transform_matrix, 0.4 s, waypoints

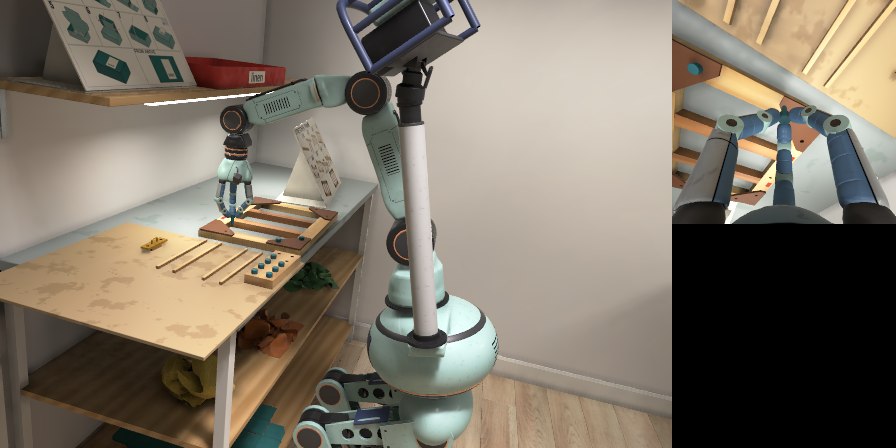R 463 22 89, -1 1 -100, 100 -1 -1, 11, tips 0 -14 146, 13 7 146, -10 6 147. Base. Camera -142 1296 534, 23 -92 -31, -95 -27 12
matrix: 0.010 1.000 -0.010 0.463 1.000 -0.009 0.007 0.022 0.007 -0.010 -1.000 0.089; gripper: 0.011; thumb: 0.000 -0.014 0.146; index: 0.013 0.007 0.146; middle: -0.010 0.006 0.147
base: 0.000 0.000 0.000

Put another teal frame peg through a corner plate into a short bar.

matrix: 0.017 1.000 -0.001 0.488 1.000 -0.017 0.005 0.009 0.005 -0.001 -1.000 0.073; gripper: 0.000; thumb: 0.000 -0.011 0.145; index: 0.010 0.005 0.144; middle: -0.007 0.004 0.145
